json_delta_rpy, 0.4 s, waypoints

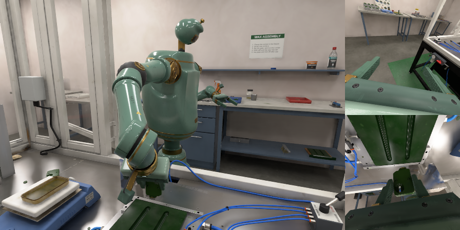R 193 -654 143, -12 58 -81, -98 -21 0, 46. L 307 308 222, 80 -49 -34, -53 -85 -3, 110. Base. Camera 427 -1114 459, -35 91 -22, 93 36 0

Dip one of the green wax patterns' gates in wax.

{"right": {"position": {"x": 64.8, "y": 14.7, "z": -31.7}, "rotation": {"roll": -2.0, "pitch": 0.4, "yaw": -10.7}, "grip": 0.33}, "left": {"position": {"x": 0.0, "y": 0.1, "z": 0.0}}, "base": {"forward": 0.0, "left": -0.1, "turn_left": 0.0}}
